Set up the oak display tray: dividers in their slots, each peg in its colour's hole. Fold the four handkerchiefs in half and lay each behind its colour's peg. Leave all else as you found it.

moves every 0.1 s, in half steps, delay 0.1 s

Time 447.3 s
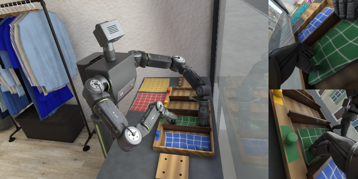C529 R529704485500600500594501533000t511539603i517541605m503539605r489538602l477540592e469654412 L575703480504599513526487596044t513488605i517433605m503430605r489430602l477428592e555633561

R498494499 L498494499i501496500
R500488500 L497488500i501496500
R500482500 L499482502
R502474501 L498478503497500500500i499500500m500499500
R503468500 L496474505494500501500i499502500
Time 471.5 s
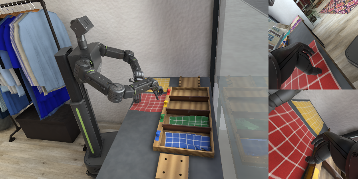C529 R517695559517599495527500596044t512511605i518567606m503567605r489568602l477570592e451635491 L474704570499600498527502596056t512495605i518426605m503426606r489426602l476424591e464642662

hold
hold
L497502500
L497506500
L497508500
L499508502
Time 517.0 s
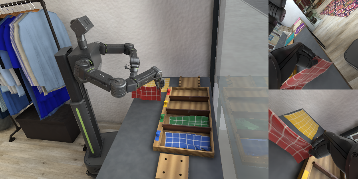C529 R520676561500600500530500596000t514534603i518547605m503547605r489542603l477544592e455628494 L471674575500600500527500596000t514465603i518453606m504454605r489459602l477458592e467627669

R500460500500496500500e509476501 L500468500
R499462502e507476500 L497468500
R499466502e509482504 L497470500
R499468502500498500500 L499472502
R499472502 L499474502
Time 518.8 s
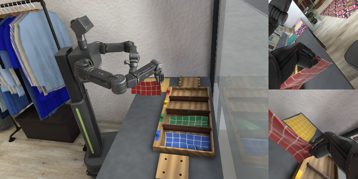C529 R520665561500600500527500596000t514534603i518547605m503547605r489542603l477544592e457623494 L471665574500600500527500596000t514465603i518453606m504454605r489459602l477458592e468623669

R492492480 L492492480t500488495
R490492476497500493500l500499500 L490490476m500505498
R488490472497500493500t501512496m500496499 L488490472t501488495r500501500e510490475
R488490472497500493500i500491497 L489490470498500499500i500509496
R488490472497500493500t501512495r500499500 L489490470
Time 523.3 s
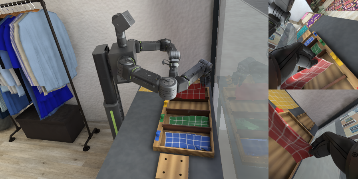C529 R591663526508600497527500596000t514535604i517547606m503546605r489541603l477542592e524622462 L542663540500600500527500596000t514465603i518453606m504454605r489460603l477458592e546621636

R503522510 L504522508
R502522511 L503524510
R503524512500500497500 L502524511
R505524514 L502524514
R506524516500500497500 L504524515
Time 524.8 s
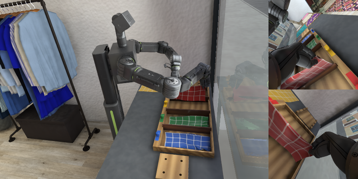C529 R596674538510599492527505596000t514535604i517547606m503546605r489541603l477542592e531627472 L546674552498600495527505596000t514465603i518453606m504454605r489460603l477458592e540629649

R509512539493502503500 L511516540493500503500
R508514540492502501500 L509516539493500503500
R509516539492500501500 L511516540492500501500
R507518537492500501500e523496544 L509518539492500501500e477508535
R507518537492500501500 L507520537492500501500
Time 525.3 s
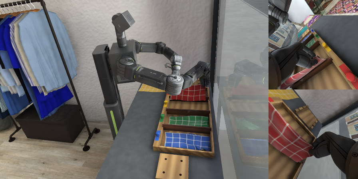C529 R598677546508599486528511595000t514535604i517547606m503546605r489541603l477542592e536627480 L549677560497599490527511596000t514465603i518453606m504454605r489460603l477458592e535632657

R506518536492502501500 L507520537493500503500
R507520535 L507522535493500503500
R507522532493502500500 L507524532493500503500
R506526529492500501500 L507526532493500503500
R506528529492500501500 L506528529492500501500
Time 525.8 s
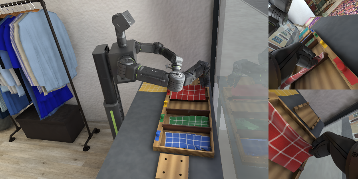C529 R600682553507598481529516594000t514535604i517547606m503546605r489541603l477542592e539627488 L551682567495599484527516595000t514465603i518453605m504454605r489460603l477458592e530634662

R505528528493500503500 L506530529
R506528526494502501500 L505530528493500500500
R504528525494502501500 L506530526494498501500
R504530522494502501500 L504528525494498501500
R502530521 L504530522496500502500
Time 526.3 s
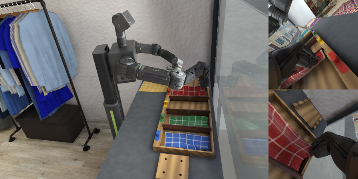C529 R602688558505597476529521593000t514535604i517547606m503546605r489541603l477542592e541630497 L552688573494598479526521594000t514465603i518453605m504454605r489460603l477458592e526638666

R502528521496500499500 L504530522
R503526520 L503528520497500500500
R504526518497500500500 L503526520497500500500
R503524520 L503524520
R503524520 L504524518
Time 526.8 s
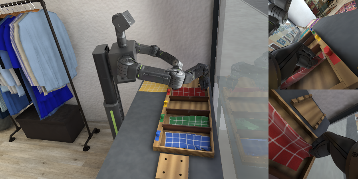C529 R603694562504596474529524593000t514535604i517547606m503546605r489541603l477542592e542632503 L553694577493597477526524593000t514465603i518453605m504454605r489460603l477458592e523641667

R502520518 L504522518
R503520517 L503520517
R502518514 L503518517
R502516514 L502518514
R501514513 L502518511
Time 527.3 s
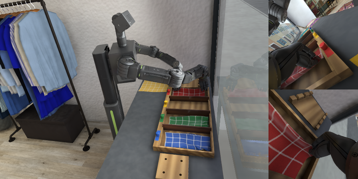C529 R604698566504596474529524593000t514535604i517547606m503546605r489541603l477542592e542634509 L554698581493597477526524593000t514465603i518453605m504454605r489460603l477458592e521642668

R500514510 L500516510
hold
hold
hold
L498500499
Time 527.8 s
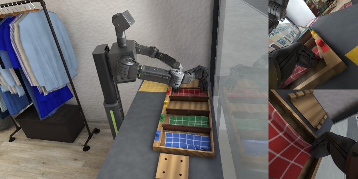C529 R604700568504596474529524593000t514535604i517547606m503546605r489541603l477542592e541635512 L555701582493597477526524593000t514465603i518453605m504454605r489460603l477458592e521643668

hold
hold
hold
hold
R498498496 L498498496
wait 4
R497500500504500498500 L497500500503500500500
R499500502507498497500 L499502502507500497500
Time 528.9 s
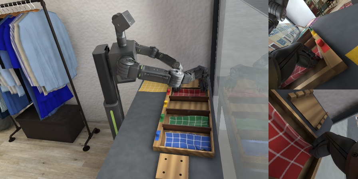C529 R604700567504596474529524593000t514535604i517547606m503546605r489541603l477542592e541635511 L555701582493597477526524593000t514465603i518453605m504454605r489460603l477458592e521643667

R499502504511498495500 L498504503510500497500e511488498
R499504504512498497500 L499504504512500497500
R498504506512498497500 L499504504512500497500
R498502506512500497500 L500502503512500497500
Rt500508497i500494498m500498499r500503500l500503500 Lt500493497i499505498m500502499r500497500l499497500
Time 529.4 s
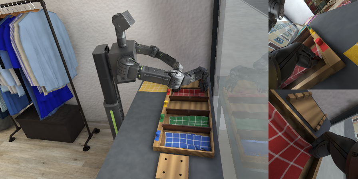C529 R605701569507598481528517594000t514535604i517547606m503546605r489541603l477542592e541637510 L555702583495598483527517595000t514465603i518453605m504455605r489460603l477458592e523641667

Rt499498500i500501499m500503500r500507500l499508501 Lt499502499i499499499m500497499r500490501l499491500
Rt499492501i500505500m500506500r500510500l500510500 Lt499508501i499495500m500493500r500489500l499488501
Rt499491501i500506500m500506500r500507499l500510500 Lt499509501i500494500m500493500l500492500
Rm500506501r500506500l500508500 Lr500495499l501495499
R497500500500498500500t500497500m500507501l501506500 Lm500499500
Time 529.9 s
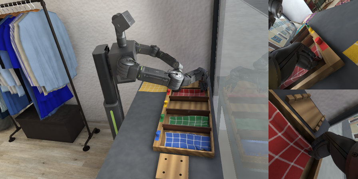C529 R605701569508598483529514595010t512527604i517552605m503549604r489550602l477553592e540638509 L555702583496599486527514595012t513472604i518448605m504448605r489449603l476447592e523640667

hold
Rm500507502l500501500 L499498502l500499500
R498498503i500499500m500508502l499499500
R498496506m500508503l499498500 L498496503
R500494507m500509503 L499494504
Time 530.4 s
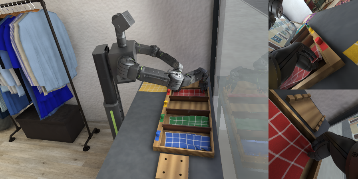C529 R605701569508598484528513595013t513526604i517553606m503550604r489553602l477556592e540638509 L555702583496599486527514595014t513474604i518447605m504448605r489447602l477445591e523640667

R499492509 L499490504
R499490512m500509502 L501488508
R499486514m500509502 L500488510
R500484517m500510502 L502486514
R502482518 L502484514
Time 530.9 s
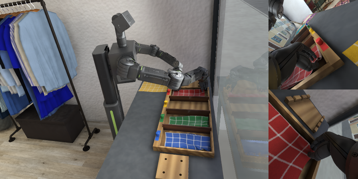C529 R605699570508598484528514595013t513526604i517552606m504550604r489553602l477555592e541637510 L556700585496599486527514595014t513474604i518447605m504448605r489447602l477445591e522639668

R502478518m500511503 L502480514
R501476516m500511503 L502476511
R500476507503500500500 L500474507503500500500
R499472502m500505501e505484494 L499472502506500499500
R497468498507500500500m499500500 L498470499508500499500
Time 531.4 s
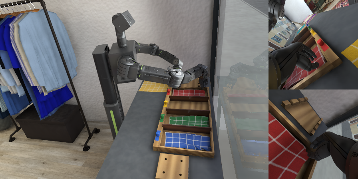C529 R606695573508598484528513595018t513526604i517552606m504561607r489553602l477555592e542635511 L556695587496599487527513595014t513474604i518447605m504448605r489447602l477445591e522637670

R495464496510500503500m500494499 L498468496510500497500
R490466493514498505500m500493498 L499466492511500495500
R488464489514498508500m500494499 L498464486511500495500
R481466486516498509500m500497499 L500464480512500497500
R476468482516500509500 L500466476512500497500
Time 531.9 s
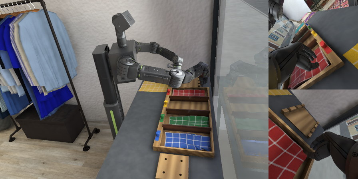C529 R604688572505600492527506596014t513526604i517552606m503553605r489553602l477555592e542633505 L556689586499600494527506596014t513474604i518447605m504448605r489447602l477445591e525633670

R473474483514500508500 L502472474511500498500
R476478482511500508500 L499478474508500499500
R481486489 L498484482
hold
L498496496501500498500
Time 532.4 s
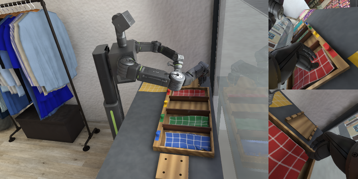C529 R600685570500600500527500596014t513525604i517552606m503553605r489553602l477555592e540634499 L557685582499600500527500596014t513474604i518447605m504448605r489447602l477445591e528631667

hold
R497498498
hold
B498501501
B491506505
B481512510
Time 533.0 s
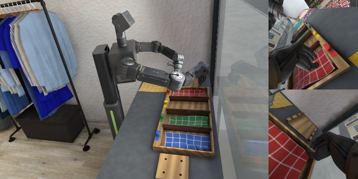C529 R600685570500600500527500596014t513525604i517552606m503553605r489553602l477555592e539634500 L556685582500600500527500596014t513474604i518447605m504448605r489447602l477445591e526631668

B471518515
B462524519
B454528523
B449531526
B445533528
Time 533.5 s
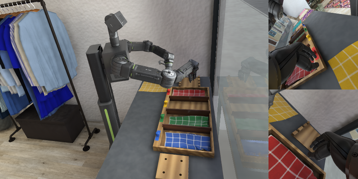C529 R580685592500600500520500598014t513525604i517552606m503553605r489553602l477555592e523634519 L536685601500600500520500598014t513474604i518447605m504448605r489447602l477445591e497631686

B444535528
B444534528
B446533527
B450530525
B456527522
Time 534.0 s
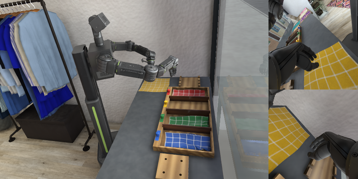C529 R547684623500600499510500600014t513525604i517552606m503553605r489553602l477555592e498634544 L502685628500600500510500599014t513474604i518447605m504448605r489447602l477445591e456631708

B464522519
L502500497 B473517514
R502500497 B483510509
B493504504
hold
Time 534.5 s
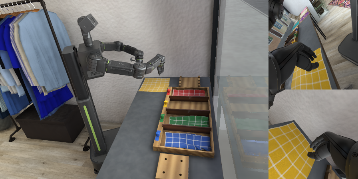C529 R529684638500600499505501600014t513525604i517552606m503553605r489553602l477555592e487634555 L484684640500600500505500600014t513474604i518447605m504448605r489447602l477445591e438631715

hold
hold
hold
hold
hold
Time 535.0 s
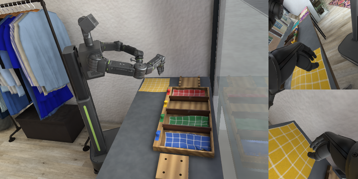C529 R529684638500600500505500600014t513525604i517552606m503553605r489553602l477555592e487634554 L484685640500600500505500600014t513474604i518447605m504448605r489447602l477445591e437631716

hold
R502500494500502500500t500499500i500502500m500502500r500502500l500502500 L502502497500502500500t500503500i500497500m500497500r500497500l500497500
R501502491500504500500t500497500i500503500m500503500r500503500l500503500 L505504496500506500500m500496500l500496500
R505502486500506500500t500496500i500505500m500505500r500505500l500504500 L509508494500510500500t500506500i500494500m500493500r500494500l500494500
R506506485500508500500t500498500i500503500m500502500r500502500l500502500 L512512494500512500500t500503500i500497500m500497500r500497500l500497500
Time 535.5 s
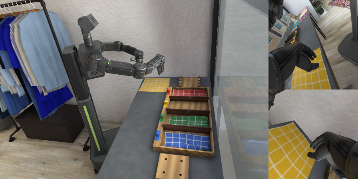C529 R530685637500600500506500600018t513524604i517554606m503555605r489555602l477557592e487634554 L485685639500600500506500600020t513477604i518444605m504444605r489444602l477442591e438631715

R510508483500508500500t500495500i500505500m500505500r500505500l500505500 L515516493500512500500t500507500i500493500m500493500r500493500l500493500
R512510479500510500500t500498500i500502500m500502500r500502500l500502500 L517518493498514499500t500503500i500498500m500498500r500497500l500498500
R515512479501510498500t500493500i500507500m500507500r500507500l500507500 L517522493498514499500t500507500i500493500m500493500r500493500l501494500
R516512477501512498500t500498500i500502500m500502500r500502500l500502500 L515526493500516500500t500502500i500498500m500498500r500498500l500498500
R516514477500512500500t500493500i500506500m500506500r500506500l500506500 L515528493500516500500t500507500i500493500m500493500r501493500l501495500
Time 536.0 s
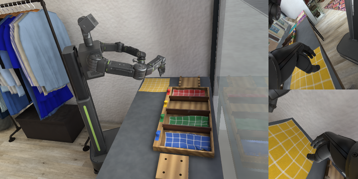C529 R532687633500600500512500599031t512518604i517562606m503562605r489562602l477564592e487635551 L488689638500600499516501599036t512485604i518436605m504436605r489436602l477435592e442634711

R516516477500512500500t500498500i500501500m500501500r500502500l500501500 L512528494500516500500t500502500i500498500m500498500r501498500l500498500
R519518477500512500500t500493500i500506500m500506500r500507500l500506500 L511530495500516500500t500507500i500493500m500494500r500493500l500493500
R519518477500512500500t500498500i500502500m500502500r500502500l500502500 L510532497500512500500t500511500i500490500m500490500r500490500l500489499
R519518477500510500500t500493500i500507500m500507500r500506500l500506500 L508534496500508500500t500512500i500489500m500489500r500489500l500489498
R519520477500510500500t500498500i500502500m500502500r500501500l500502500 L507536497
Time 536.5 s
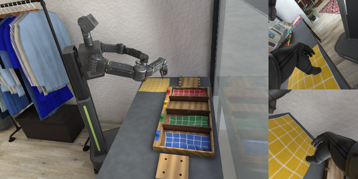C529 R537690629500600500520500598042t512512604i517567606m503567605r489568603l477569592e486636550 L491695637499600499526501597056t512495604i518426606m504426605r490425602l477423591e445637706

R521522478500508500500t500494500i500506500m500506500r500506500l501504500 L505534496
R520520480501508498500t500498500i500502500m500502500r500502500l500502500 L504534498
R517518483501506498500t500495500i500504500m500504500r500505500l500504499 L502532497
R515516486501506498500 L501528498
L501522498
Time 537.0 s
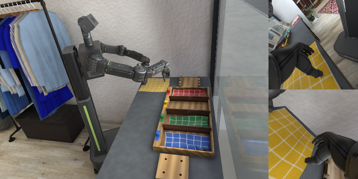C529 R541695625500600500525500597055t512506605i517573606m503573605r489574603l477575592e485638550 L492702637499600499527501596067t512501604i518421605m504421605r490421602l477419590e445641703

Rm500501500 L500516500
R500500497 L498512499
L497508500
L497506500
L497506500
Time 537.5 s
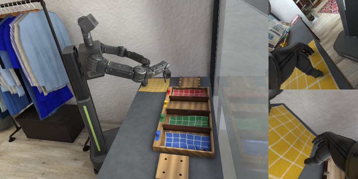C529 R542696624500600501527499596058t512504604i517574606m503574605r489575603l477575592e485638550 L493705637499600499527501596067t512501604i518421605m504421605r490421602l477419590e445642702

hold
L498502499
hold
Lm500499500
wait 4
R497500500 Lt501499501
Lm499499501
hold
R497498500
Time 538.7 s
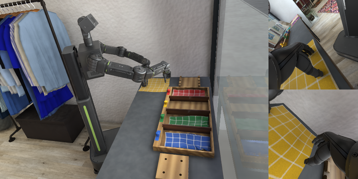C529 R542696625500600501527499596058t512504604i517574606m503574605r489575603l477575592e485639551 L493706637499600499527501596067t513500605i518421605m503421606r490421602l477419590e445642702

Lm499498500
Lt500501500m500499500r500501500l500502501
Lt500496501i500503501m500501500r500506500l500506502
Lt500488501i500507501m500504500l500505502
L497504498t501478500i499512501m500506500
L496504495t502467496i499515499m500509499
Lt502468495i499514498m500507499l500501500
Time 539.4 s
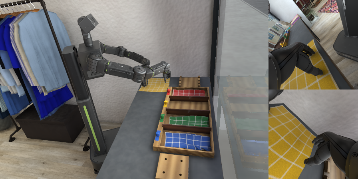C529 R542696625500600500527499596058t512504604i517574606m503574605r489575603l477575592e485638551 L493705637500600500527501596049t513491606i517431606m503427605r490427602l477425592e445642702

L496504492t502470493i500513498m500508499r500504500l500504500
L495504489t502480493i500513497m500514499r500509500l500509500
Lt500496498i500509498r500514500l500513500e505498496
Lt499506502i500505499m500508500r500516500l500515500
Lt499509504i500500501r500512500l500511500
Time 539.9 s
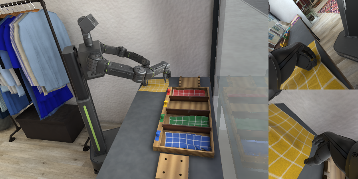C529 R542696624500600501527499596058t512504604i517574606m503574605r489575603l477575592e485639551 L492706635499600499527501596009t514466600i517448603m503441604r490441602l477440592e446642702

Lt499508503i501498501r500507500l500507500
Lt499506502i501498501r500504500
Lt499506502l500502500
Lm500501501r500502500l500502500
Lt499506502i500500501m500501501
R498502499t501499500i500502500m500501500l499503499
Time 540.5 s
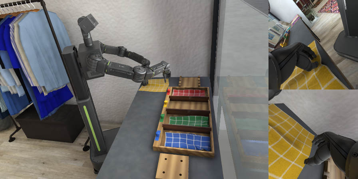C529 R542696625500600501527499596058t512504604i517574606m503574605r489575603l477575592e485639551 L492706636499600499527501596014t513472603i518446605m503444605r490449602l477448592e446642702

R497512498 Lm500501500r500501500l500501500
R495524496 Li500501500m500502500r500502500l500502500
R495532496 Lt500504501
R495534496
R495532496
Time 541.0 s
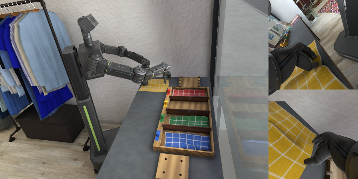C529 R541700624500600501527499596060t513503604i518576606m503575605r489575603l477577591e484641551 L492706635499600499527501596014t513473603i518447605m503446605r490451602l476450592e446642702

R495528496 Lr500501500
R495522496
R497516498
R497510500
R497508500
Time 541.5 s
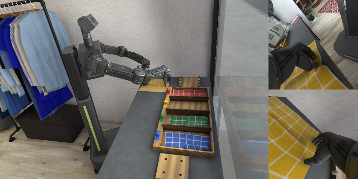C529 R541705624500600501527499596060t513503604i518576606m503575605r489575603l477577591e483643553 L492706635499600499527501596014t513473603i518447605m503446605r490452602l476450592e446642702

R497506500
Lm500501500
R498504499
hold
Rm500501500 Ll500501500
Lt499503501
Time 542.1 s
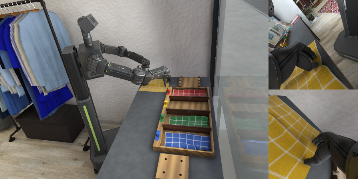C529 R541706624500600501527499596060t513503604i518576606m503575605r489575603l477577591e483643553 L492706635499600499527501596014t513473603i518447605m503446605r490452602l476451592e446642702

Rt499501500i500501500m500499501l500499500
Rt500502500r500497500l500497501
Rt500510500i500497500m500497500r500496500l500497500 Li500501500m500501500
Rt500517499i500492500m500495500l500499500
Rt501521498i500490500m500494500r500497500l500499499 Lr500501500
Rt501523496i500489499m500491499r500496500l499499499 Lt500503501m500501500
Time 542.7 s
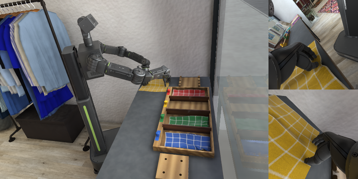C529 R541706623500600501527499596049t513510604i518571606m503574605r489572603l478571593e483643553 L492706636499600499527501596013t513472604i518447605m503447605r490452602l476451592e446642702

R497504500t501514497m500491499r500494500l500495499 Li500501500
Rt500503499i500494499m500494499r500496500l499498499
Rt499490502i500499500m500501500r500500499l499502498 Lm500502500l501501500
Rt499483503i500502500m500505501r500504500l499507499
Rt499483502i500503500m500505501 Lt500503501
